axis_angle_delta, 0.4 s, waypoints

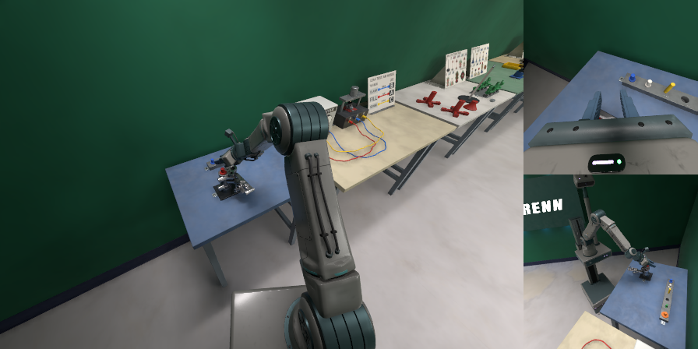R 686 285 961, 43 69 -59, 85 -53 0, 34. Camera 5 144 1526, 71 -5 -70, -7 -100 0

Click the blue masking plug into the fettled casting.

position: 12.4 5.3 -8.0; rotation: -0.40 0.23 -0.88 3.4
